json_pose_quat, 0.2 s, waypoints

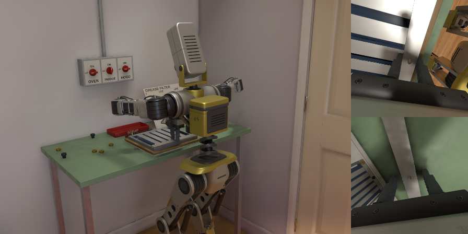R 443 -374 13, 0 0 -100, -99 17 0, 56. L 202 -7 50, 0 0 -100, -100 3 0, 31. Base. Camera -1125 1067 652, 75 -61 -27, -64 -77 -3
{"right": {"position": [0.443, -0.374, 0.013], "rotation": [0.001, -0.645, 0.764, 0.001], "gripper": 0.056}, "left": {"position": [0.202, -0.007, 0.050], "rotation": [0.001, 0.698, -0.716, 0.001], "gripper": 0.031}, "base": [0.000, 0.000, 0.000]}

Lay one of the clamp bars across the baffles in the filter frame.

{"right": {"position": [0.443, -0.374, 0.014]}, "left": {"position": [0.203, -0.007, 0.050], "gripper": 0.021}}
